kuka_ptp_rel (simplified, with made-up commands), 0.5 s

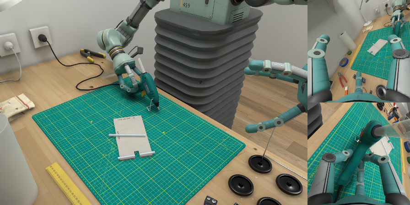R joints 19 32 -34 119 -129 81 -161, 377 -22 58, 6 81 -58, 99 2 12, 17, tips 0 -24 147, 6 11 141, -6 10 141. L joints 4 101 -33 94 -3 69 133, 433 424 285, 52 -83 -18, -85 -53 -1, 142, tips 0 82 147, 71 -41 147, -71 -41 147. Torso joints 330. Camera 865 587 539, -56 -59 -58, -73 68 1

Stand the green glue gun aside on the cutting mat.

R: PTP_REL {A1 4.92, A2 -0.83, A3 5.42, A4 -8.58, A5 1.24, A6 -0.81, A7 1.93}
R: GRIP(2.0)
L: PTP_REL {A1 0.03, A2 0.04, A3 -0.05, A4 0.02, A5 0.04, A6 0.02, A7 -0.04}
